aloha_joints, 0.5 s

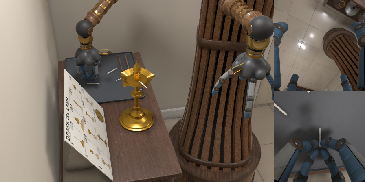R joints -49 -49 65 83 48 -66 8, 205 -720 50, 0 0 -100, 80 -61 0, 14, tips 0 -17 179, 17 0 179, 0 17 179, -17 0 179. L joints -89 46 91 107 -47 -101 76, 533 -12 289, 0 0 -100, 0 -100 0, 195, tips 0 110 179, 110 0 179, 0 -110 179, -110 0 179. Torso joints 698. Base. Camera 1589 -261 1134, -76 -12 -63, -15 99 0
[-1.557, 0.803, 1.596, 1.867, -0.820, -1.758, 1.325, 1.00, 0.000, 0.110, 0.179, 0.110, 0.000, 0.179, 0.000, -0.110, 0.179, -0.110, 0.000, 0.179, -0.862, -0.850, 1.128, 1.443, 0.834, -1.153, 0.145, 0.07, 0.000, -0.017, 0.179, 0.017, 0.000, 0.179, 0.000, 0.017, 0.179, -0.017, 0.000, 0.179, 0.698, 0.000, 0.000, 0.000]

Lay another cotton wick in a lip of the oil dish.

[-1.557, 0.803, 1.595, 1.866, -0.820, -1.758, 1.325, 1.00, 0.000, 0.110, 0.179, 0.110, 0.000, 0.179, 0.000, -0.110, 0.179, -0.110, 0.000, 0.179, -0.882, -0.826, 1.129, 1.389, 0.825, -1.121, 0.133, 0.07, 0.000, -0.017, 0.179, 0.017, 0.000, 0.179, 0.000, 0.016, 0.179, -0.017, 0.000, 0.179, 0.698, 0.000, 0.000, 0.000]
